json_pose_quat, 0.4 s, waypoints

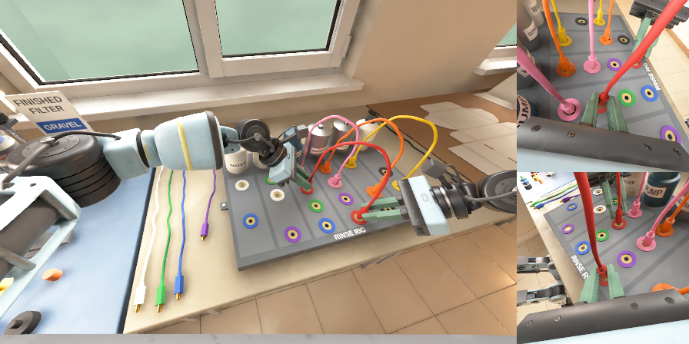R 432 -263 64, 20 73 -66, 97 -24 3, 16. L 525 -133 62, -10 -72 -68, -99 15 -1, 16. Base. Head 0 48. Camera 225 0 435, 67 0 -74, 0 -100 0
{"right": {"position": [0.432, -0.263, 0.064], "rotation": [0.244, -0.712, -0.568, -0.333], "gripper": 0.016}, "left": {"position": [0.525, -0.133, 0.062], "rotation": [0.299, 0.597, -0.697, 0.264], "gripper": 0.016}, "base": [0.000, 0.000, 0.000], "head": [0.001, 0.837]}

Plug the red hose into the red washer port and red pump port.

{"right": {"position": [0.432, -0.264, 0.048], "rotation": [0.244, -0.714, -0.568, -0.329], "gripper": 0.000}, "left": {"position": [0.526, -0.131, 0.044], "rotation": [0.297, 0.598, -0.698, 0.261], "gripper": 0.000}, "base": [0.000, 0.001, 0.000], "head": [0.002, 0.835]}
